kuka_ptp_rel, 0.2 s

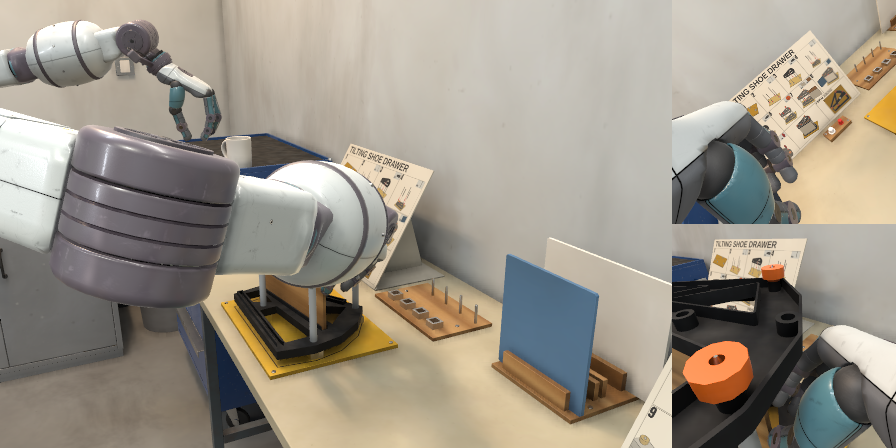R joints 94 49 -95 93 106 -28 15, 737 -85 132, -25 53 -81, 91 42 0, 20, tips 20 37 153, 34 78 154, 9 78 154. L joints 45 83 -17 114 81 -65 12, 620 476 337, 0 0 -100, -97 26 0, 20, tips 21 -38 153, 34 -78 155, 9 -78 154. Torso joints 510. Base. Camera 330 -981 547, 40 87 -30, 91 -42 -1

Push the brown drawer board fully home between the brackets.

R: PTP_REL {A1 0.18, A2 0.00, A3 -0.08, A4 0.06, A5 -0.04, A6 0.01, A7 0.11}
R: GRIP(19.8)
L: PTP_REL {A1 0.04, A2 0.05, A3 0.06, A4 -0.02, A5 0.08, A6 0.01, A7 -0.04}
L: GRIP(20.4)
